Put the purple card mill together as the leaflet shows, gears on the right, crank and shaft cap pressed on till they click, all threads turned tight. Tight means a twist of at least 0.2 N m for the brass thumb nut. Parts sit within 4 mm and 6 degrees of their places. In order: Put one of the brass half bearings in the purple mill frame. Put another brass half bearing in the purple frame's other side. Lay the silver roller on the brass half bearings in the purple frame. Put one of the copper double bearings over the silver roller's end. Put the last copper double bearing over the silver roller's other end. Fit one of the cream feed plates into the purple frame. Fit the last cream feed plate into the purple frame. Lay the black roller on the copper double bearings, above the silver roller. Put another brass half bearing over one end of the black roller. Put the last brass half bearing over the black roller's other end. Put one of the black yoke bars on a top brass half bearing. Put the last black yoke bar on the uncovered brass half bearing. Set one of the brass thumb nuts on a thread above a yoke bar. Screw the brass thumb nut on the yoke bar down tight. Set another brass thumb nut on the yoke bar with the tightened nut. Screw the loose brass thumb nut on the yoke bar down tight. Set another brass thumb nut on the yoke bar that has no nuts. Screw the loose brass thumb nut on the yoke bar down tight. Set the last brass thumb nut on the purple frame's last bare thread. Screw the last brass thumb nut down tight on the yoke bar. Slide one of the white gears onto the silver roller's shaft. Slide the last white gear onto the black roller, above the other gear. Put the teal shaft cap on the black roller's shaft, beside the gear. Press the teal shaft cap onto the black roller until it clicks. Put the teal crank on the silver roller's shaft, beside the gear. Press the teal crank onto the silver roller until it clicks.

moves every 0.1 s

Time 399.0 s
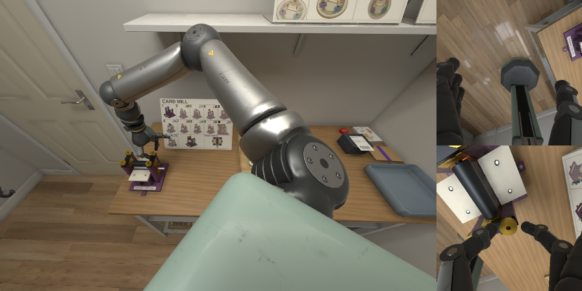C547 R423633358501600503539497592033t500474645i523603629m500524646r477602629e490530354 L361586273500600500560500580126t500576645i523426647m500426647r477426647e393503204 E446548

hold
R501499499
Rt500503500m500498500
Rt500505500m500496500
Rt500505500
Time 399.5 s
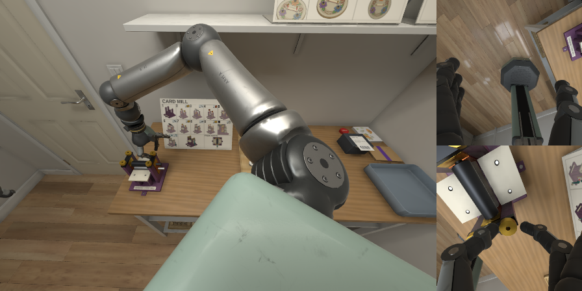C547 R423633358501600503539497592028t500477645i523603629m500522646r477603629e490530354 L361586273500600500560500580126t500576645i523426647m500426647r477426647e393503204 E446548

Rt500505500m500496500
Rt500501500m500500501
Rt500507498i500499501m500491497r500498502
R501499499500512500500t500515494i500496504m500479491r500494505
R502500499500534500500t500521491i500493506m500470485r500494505
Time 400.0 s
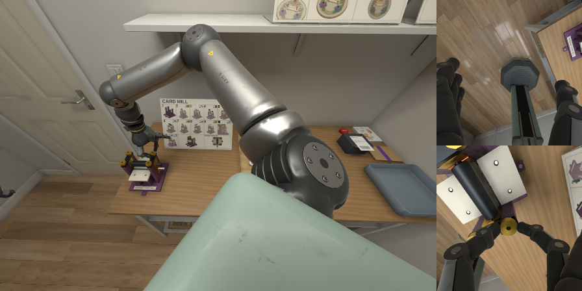C547 R423633358502600503545497589019t500480645i523602630m500517645r477601630e490531354 L361586273500600500560500580126t500576645i523426647m500426647r477426647e393503204 E446548

R502499500500551500500t500515494i500492506m500479491r500494505
R502499500500558500500t500517493i500494505m500478490r500494505
R502499500500559501500i500494505m500478491r500494505
R502499500500559501500i500493504r500493505e497509501
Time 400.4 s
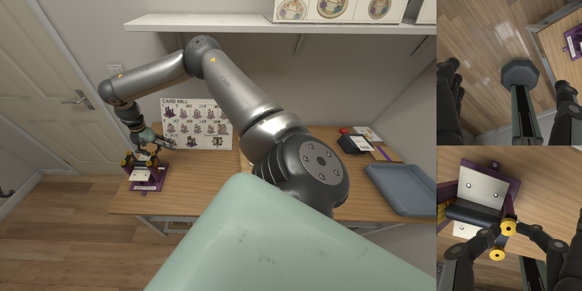C547 R423633358503600501596497527018t500480644i523594636m500516645r477594636e491537356 L361586273500600500560500580126t500576645i523426647m500426647r477426647e393503204 E446548

R502499499500558500500i500494504r500494504e497503499
R502499499500557500500t500517494i500495503m500479491e497502499
R502499499499558500500t500516494i500493504m500480491r500496502e499502500
R502499499499559500500t500515494i500495503m500481492r500496502
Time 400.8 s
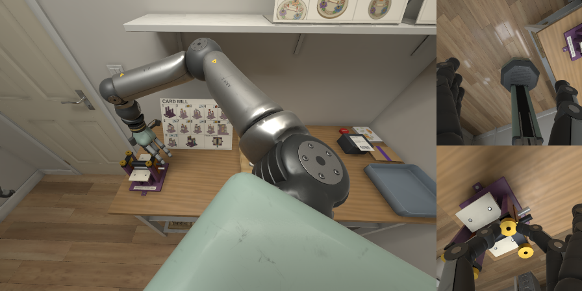C547 R423633358502600498582497443018t500480644i523587641m500516645r477588641e492537357 L361586273500600500560500580126t500576645i523426647m500426647r477426647e393502204 E446548

R502499499500559500500t500515495i500496502m500482493r500496502e502505502
R502499499500558500500t500514495i500497501r500495502
R502499499500558500500m500483493r500495502e501507502
R502499499500558500500t500513495i500497501m500484493r500495502e501502501
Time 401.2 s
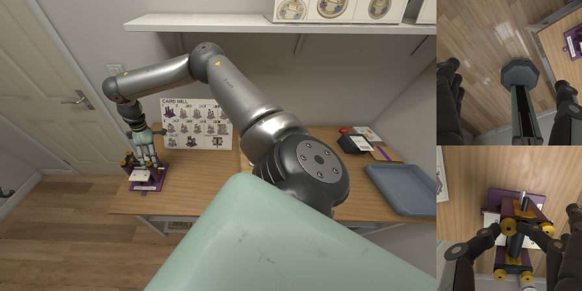C547 R423633358500600497508497400018t500480645i523581644m500517645r477581643e494540358 L361586273500600500560500580126t500576645i523426647m500426647r477426647e393503204 E446548

R501499499500558500500t500512496i500496502m500485494r500496502
R501499499500557501500e502506502
R502499499500556501500t500511496e500500500
R501499499499557500500i500499500
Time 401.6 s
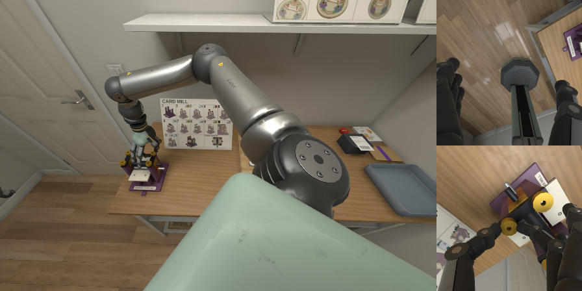C547 R422633358498600498430497429019t500481645i523578645m500517646r477578645e495541359 L361586273500600499560500580126t500576645i523426647m500426647r477426647e393503204 E446548

R501499499499558500500m500485494e498500499
R501499499500558501500e498499499
R501499499500558500500e497497498
R501499499499558500500e495496497
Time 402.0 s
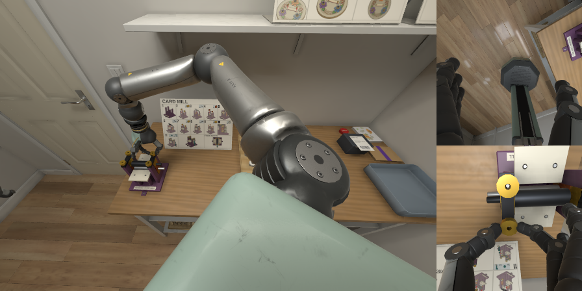C547 R422634358497600500401497510019t500481644i523577645m500517646r477578645e496540359 L361586273500600500560500580126t500576645i523426647m500426647r477426647e393503204 E446548

R501498500500558500500e495497497
R501498500500559500500
R501499500500549501500
R501499500500526501500
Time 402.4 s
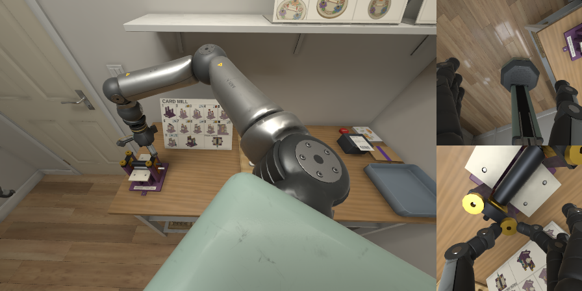C547 R423633358498600502440497580019t500481645i523577645m500517645r477578645e495542359 L361586273500600500560500580126t500576645i523426647m500426647r477426647e393503205 E446548

Rm500484494
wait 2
R501499500500500500500t500507498m500490497
Rt500501500m500498500
Rt500499500m500501500
